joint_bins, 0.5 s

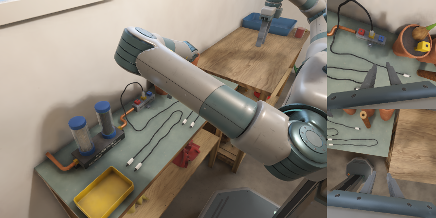R joints 126 79 -86 130 -58 114 -122, 347 -418 289, 0 0 -100, 0 -100 0, 40. L joints 111 11 -114 106 -96 63 -58, 603 -39 88, 32 -7 -95, 39 -90 19, 35. Torso joints 661. Base. Camera 123 639 691, 47 -60 -65, -79 -61 0

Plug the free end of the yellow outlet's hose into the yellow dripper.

128 128 128 128 128 128 128 80 111 132 143 118 144 114 172 76 128 128 128 128
